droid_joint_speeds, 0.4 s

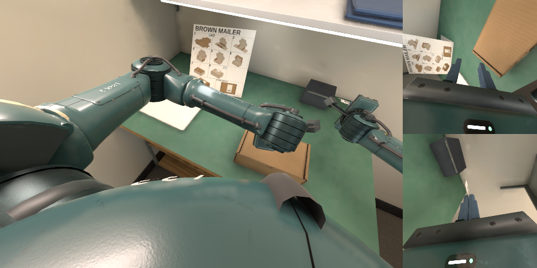R joints 60 39 -78 79 -8 -51 1, 700 -287 167, 92 -22 -31, 30 -7 95, 0. L joints 74 11 -92 110 31 -105 14, 462 -4 190, 69 14 -71, -70 -13 -71, 40. Torso joints 449. Base. Head 24 53. Camera 97 30 568, 54 24 -80, 41 -91 0

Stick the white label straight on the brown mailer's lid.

[0.00, -0.02, 0.00, -0.03, 0.00, 0.01, 0.00, 1.00, 0.00, 0.01, 0.00, -0.01, 0.00, 0.02, -0.01, 0.64, 0.000, -0.131, 0.003, -0.385, 0.00, 0.00]
